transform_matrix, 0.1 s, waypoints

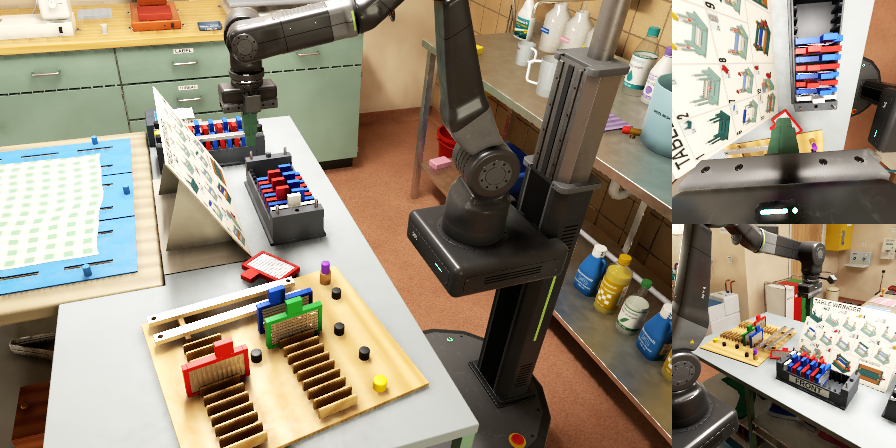R 550 -149 1097, 1 1 -100, -100 -5 -1, 0. Base. Camera 730 931 1630, -27 -78 -57, -95 31 3
matrix: 0.046 -0.999 0.009 0.550 -0.999 -0.045 0.008 -0.149 -0.008 -0.009 -1.000 1.097; gripper: 0.000
base: 0.000 0.000 0.000

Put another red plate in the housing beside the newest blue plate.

matrix: 0.046 -0.999 0.007 0.550 -0.999 -0.046 0.003 -0.143 -0.003 -0.007 -1.000 1.096; gripper: 0.040
base: 0.000 0.000 -0.001
